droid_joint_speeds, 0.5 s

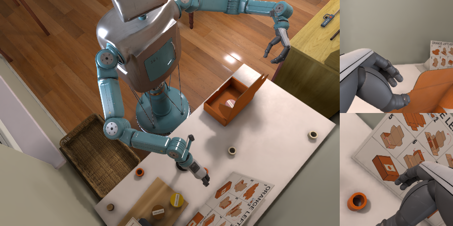R joints 70 39 -57 75 47 -66 32, 658 -297 917, -1 0 -100, 100 -4 -1, 84, tips 15 -3 124, 21 96 125, 4 96 125. L joints 56 53 -22 79 105 -70 20, 574 301 1092, -9 -82 -56, -99 11 0, 26, tips 15 -26 124, 21 -67 126, 4 -68 125. Torso joints 293. Base. Camera 796 -459 2021, -37 24 -90, 72 69 -11

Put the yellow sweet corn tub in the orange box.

[-0.07, 0.25, 0.08, -0.37, 0.25, 0.30, -0.36, 0.13, 0.000, 0.000, 0.000, 0.000, 0.000, 0.000, 0.000, 0.000, 0.000, 0.00, 0.00, 0.00, 0.00, 0.00, 0.00, 0.00, 0.72, 0.000, 0.000, 0.000, 0.000, 0.000, 0.000, 0.000, 0.000, 0.000, 0.001, 0.000, 0.000, 0.000]
